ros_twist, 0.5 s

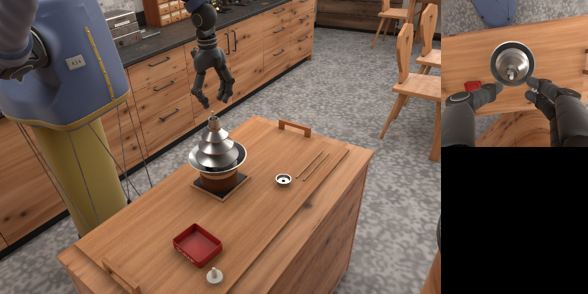R 710 33 369, 2 1 -100, 34 94 1, 44, tips 0 -34 177, 15 32 178, -15 33 178. Base. Camera 1296 -821 863, -47 69 -55, 85 51 -8

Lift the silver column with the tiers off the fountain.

twist: {linear: {x: -0.021, y: -0.008, z: -0.003}, angular: {x: 0.00, y: 0.00, z: 0.00}}
gripper: {position: 0.045}
thumb: {thumb_x: 0.000, thumb_y: 0.000, thumb_z: 0.000}
index: {index_x: 0.000, index_y: 0.000, index_z: 0.000}
middle: {middle_x: 0.000, middle_y: 0.000, middle_z: 0.000}
cmd_vel: {linear: {x: 0.000, y: 0.000}, angular: {z: 0.000}}
